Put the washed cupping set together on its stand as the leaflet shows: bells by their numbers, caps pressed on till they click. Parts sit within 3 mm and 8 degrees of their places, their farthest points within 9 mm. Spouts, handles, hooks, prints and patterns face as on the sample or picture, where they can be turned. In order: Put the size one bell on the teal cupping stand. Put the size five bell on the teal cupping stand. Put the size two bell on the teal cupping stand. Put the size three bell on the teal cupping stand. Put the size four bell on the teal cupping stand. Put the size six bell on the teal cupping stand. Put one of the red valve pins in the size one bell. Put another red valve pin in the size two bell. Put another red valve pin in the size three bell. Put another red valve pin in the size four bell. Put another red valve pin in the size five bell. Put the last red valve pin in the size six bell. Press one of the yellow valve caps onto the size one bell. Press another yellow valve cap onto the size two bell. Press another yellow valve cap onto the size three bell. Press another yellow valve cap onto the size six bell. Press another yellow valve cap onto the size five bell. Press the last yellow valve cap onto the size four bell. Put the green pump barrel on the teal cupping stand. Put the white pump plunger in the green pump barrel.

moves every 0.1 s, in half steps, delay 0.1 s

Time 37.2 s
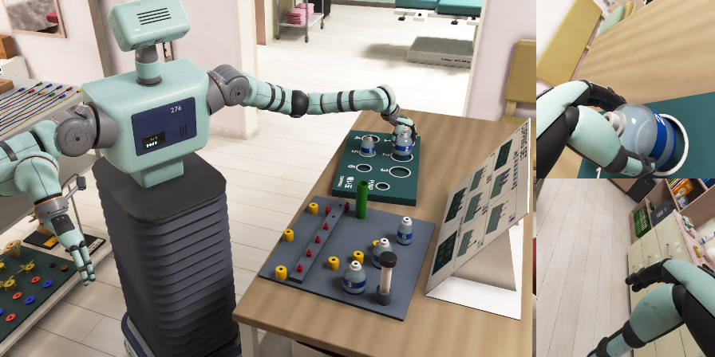C532 R400672449500600500559500419081t513490603i518589604m503590605e317647489 L609710638500600500408500460056t513496604i520426606m505427605e519679656

hold
L500506498
L500516498502500500500
L500518498
L500516500
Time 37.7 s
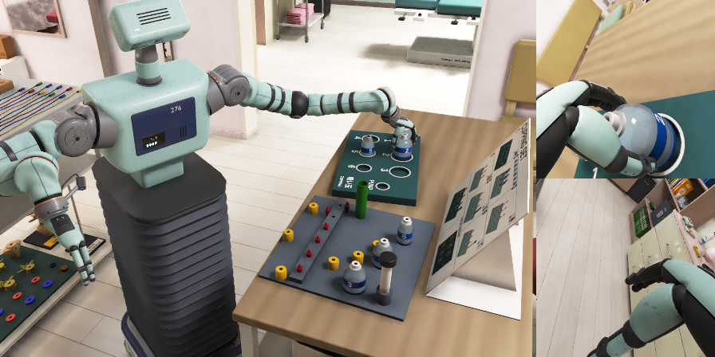C532 R400672449500600500559500419081t513490603i518589604m503590605e317647489 L609712637500600500408500460056t513496604i520426606m505427605e519680656

L498516502
L498514500
L500510498
L500506498t504486500i499505500
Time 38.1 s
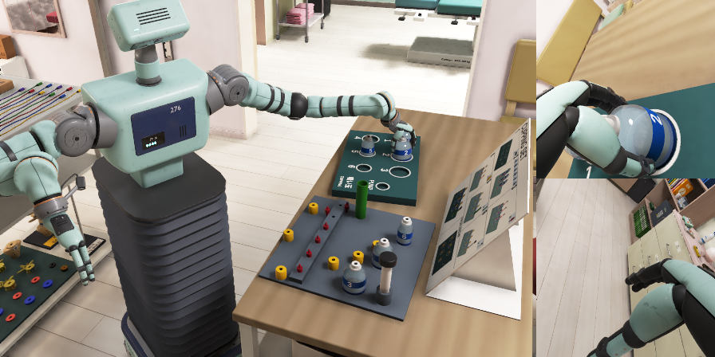C532 R399672449500600500559500419081t513490603i518589604m503590605e317647489 L609715638500600501408501460056t511496604i520427605m505427605e518681655

hold
hold
L502498498505500503500
L502492498507500507500
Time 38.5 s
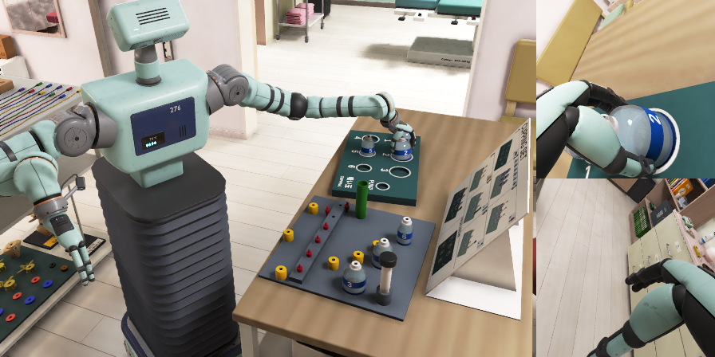C532 R399672449500600500559500419081t513490603i518589604m503590605e317647489 L609716638500600501408501460056t511496604i519427605m505427605e518681655

L501488496510500508500
L501486496510500508500
L502484498510500508500
L500482500510500508500
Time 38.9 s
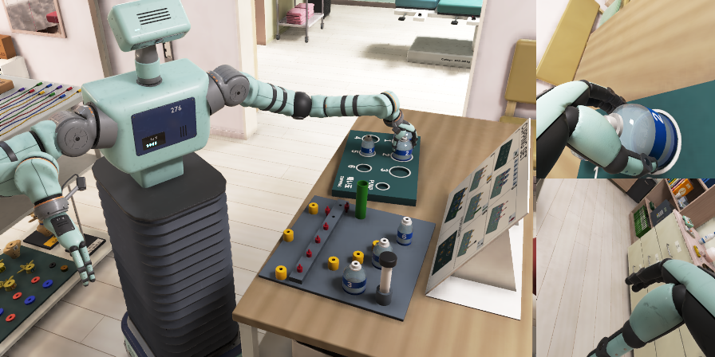C532 R400672449500600500559500419081t513490603i518589604m503590605e317647489 L609714637494599509408498460056t514496605i520426605m505428605e521680653

L500482500509500506500
L500484500509500504500t499486500m501508499
hold
hold
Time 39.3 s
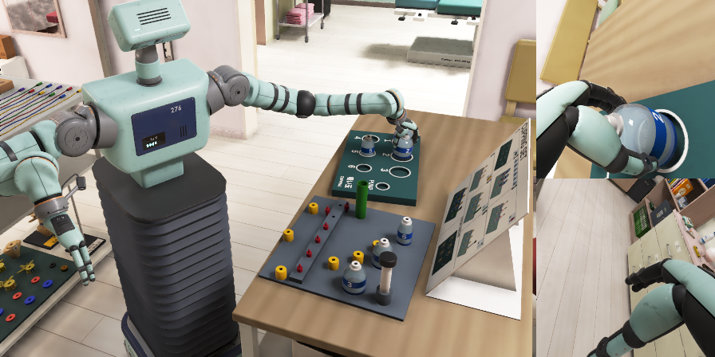C532 R400672449500600500559500419081t513490603i518589604m503590605e317647489 L609711637490598515409497460056t514496605i520426605m505428605e524677651

L498496500
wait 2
L498498500498500498500
L496500503493500495500t498486499
L496502503491500496500
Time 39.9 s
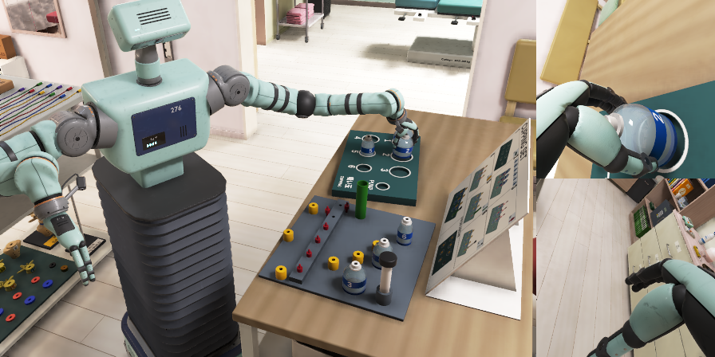C532 R400672449500600500559500419081t513490603i518589604m503590605e317647489 L609711637490598515408497460056t514496605i520426605m505428605e524677651

L497502505493498495500
L496502503495498495500
L496504501495500497500
L498508500
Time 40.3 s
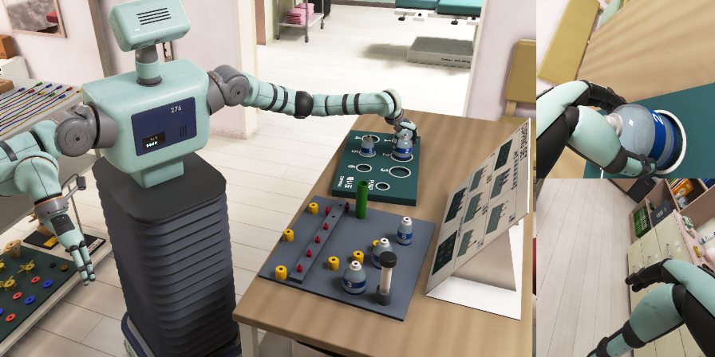C532 R400672449500600500559500419081t513490603i518589604m503590605e317647489 L609712637494599509409498459056t512496604i520426605m505427605e522679652

L498512500
L498514500
L498514502
hold
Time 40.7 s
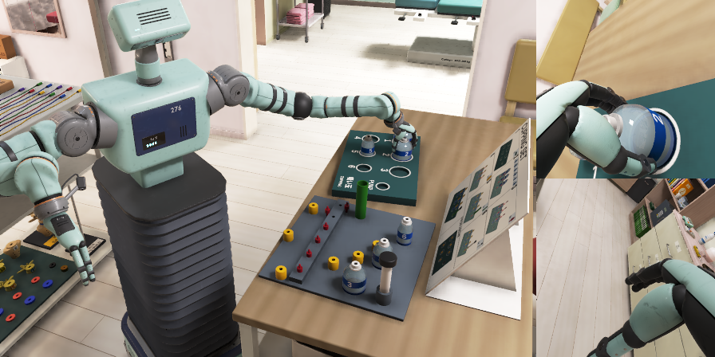C532 R400672449500600500559500419081t513490603i518589604m503590605e317647489 L609715637494599508409498459056t512496604i520426605m505427605e521680652

Lt501486500
L498498500
hold
hold
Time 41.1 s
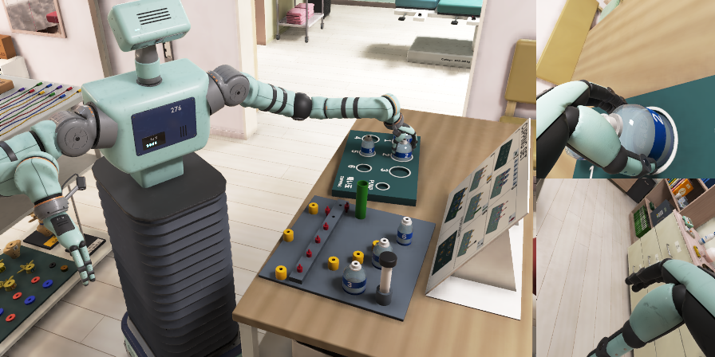C532 R400672449500600500559500419081t513490603i518589604m503590605e317647489 L609717637494599508409498459056t512496605i520426605m505428605e521680652

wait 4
Lt500493500i499503500m500504499
Lt499500500i500501500m500501500
Lt500501500i500499500m500499500
Lt500501500i500498500m500498500
L498498500t500501500i500497500m500497500
Lt500502500i500497500m500497500
Lt500506500i500494500m500493500
Lt500505500
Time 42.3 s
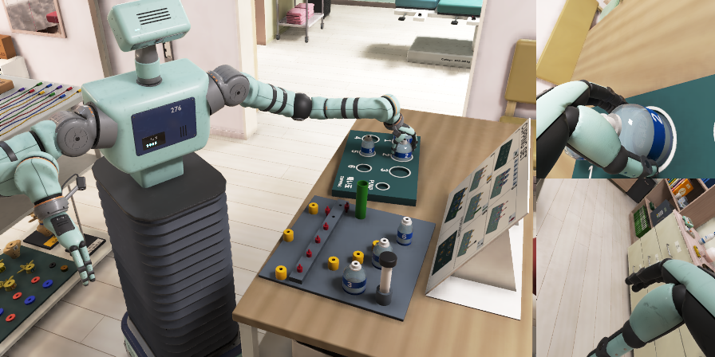C532 R400672449500600500559500419081t513490603i518589604m503590605e317647489 L609717637494599508409498459062t512499605i520423605m505424605e521680652

hold
Lm500498500
L498486502i500499500
L498468502
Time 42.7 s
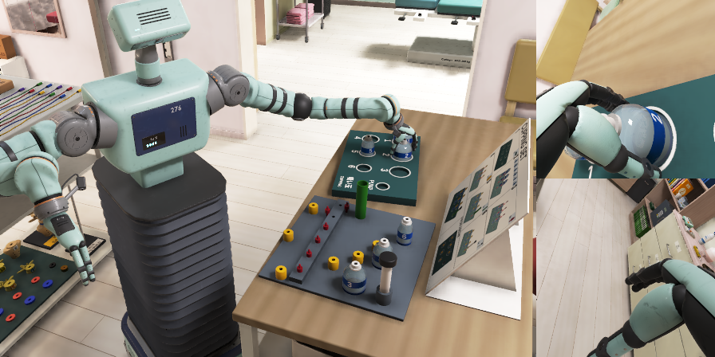C532 R400672449500600500559500419081t513490603i518589604m503590605e317647489 L609717637494599508409498459073t512504604i520419605m505418605e521680652

L498454500
L498450500
L497454495
L493464485
